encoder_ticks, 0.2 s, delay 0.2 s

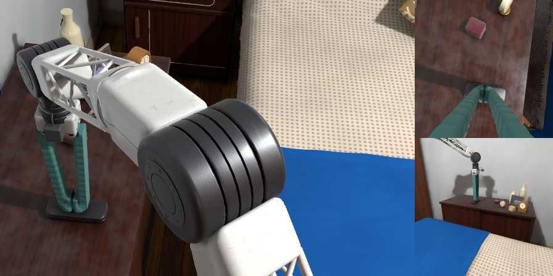R joints 50 41 78 0 61 -141, 685 -742 50, 1 0 -100, -100 -1 -1, 0. Torso joints 186. Camera 383 8 1154, 1 -67 -75, -99 -8 6
2617,2511,2939,2051,2740,445,0,186

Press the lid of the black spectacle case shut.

2616,2501,2925,2049,2766,447,43,186
